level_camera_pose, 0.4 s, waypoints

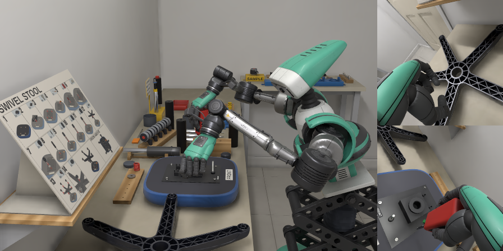R 49 522 1551, 1 100 0, -89 0 -45, 35, tips 8 21 124, 21 70 125, 5 73 126, -13 74 121, -28 68 109. L 1 544 1109, -6 100 2, 59 2 81, 11, tips 18 -29 106, 17 -65 108, 7 -43 74, -10 -40 66, -21 -39 59. Base. Camera 777, -1 32 95, 100 2 0
R512631638501600500411500455035t500500500i500500500m500500500r500500500l500500500 L500636527494600502559502581011t500500500i500500500m500500500r500500500l500500500 B500500500

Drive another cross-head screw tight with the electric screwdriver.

R490631640500600500403500474020t507547479i499474491m500484494r501494499 L500636527494600502559502581010t500499501m499500499
